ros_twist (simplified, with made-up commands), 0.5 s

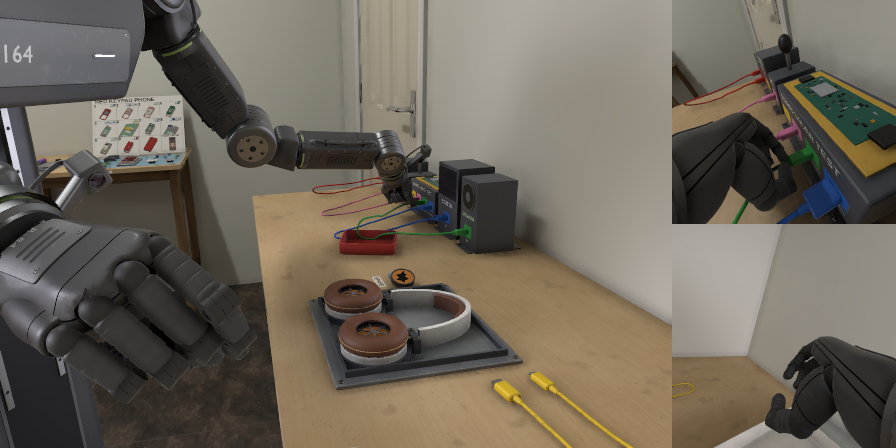R 476 -272 207, 62 24 -74, 76 -42 49, 10, tips 14 23 91, 15 56 91, 5 36 62, -8 34 56, -18 33 50. L 371 702 29, 39 23 -89, 51 -86 0, 0, tips 13 -32 89, 16 -45 91, 5 -37 58, -8 -35 51, -18 -34 46. Base. Camera 603 -460 343, -33 90 -29, 94 34 -4

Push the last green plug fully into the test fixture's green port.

right_twist: {linear: {x: 0.003, y: 0.003, z: -0.001}, angular: {x: 0.00, y: 0.00, z: 0.00}}
right_gripper: {position: 0.011}
right_thumb: {thumb_x: 0.000, thumb_y: 0.000, thumb_z: 0.000}
right_index: {index_x: 0.000, index_y: 0.000, index_z: 0.000}
right_middle: {middle_x: 0.000, middle_y: 0.000, middle_z: 0.000}
right_ring: {ring_x: 0.000, ring_y: 0.000, ring_z: 0.000}
right_little: {little_x: 0.000, little_y: 0.000, little_z: 0.000}
left_twist: {linear: {x: -0.013, y: -0.005, z: -0.003}, angular: {x: 0.00, y: 0.00, z: 0.00}}
left_gripper: {position: 0.013}
left_thumb: {thumb_x: -0.001, thumb_y: 0.022, thumb_z: 0.005}
left_index: {index_x: -0.004, index_y: -0.027, index_z: 0.005}
left_middle: {middle_x: 0.000, middle_y: 0.000, middle_z: 0.006}
left_ring: {ring_x: 0.000, ring_y: 0.002, ring_z: 0.005}
left_little: {little_x: 0.000, little_y: 0.000, little_z: 0.006}
cmd_vel: {linear: {x: 0.001, y: 0.000}, angular: {z: -0.001}}
